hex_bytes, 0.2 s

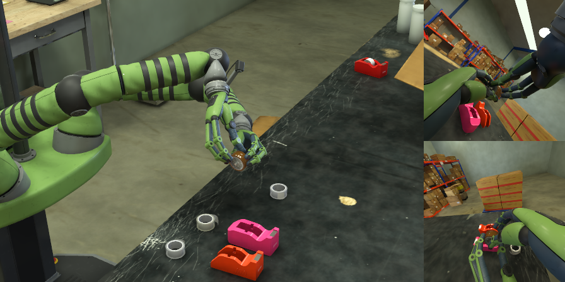R 53 787 1397, 53 74 -42, -62 0 -79, 42, tips 17 47 145, 23 104 144, 6 102 144. L 12 822 1395, -54 10 -84, -77 34 54, 39, tips 17 -62 142, 24 -116 142, 5 -115 144. Camera 986, -1 48 88, 100 3 0

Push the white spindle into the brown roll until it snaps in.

802825843800800800A6C800800800800800800800800800800800800800800800CBF800800800800800800800800800
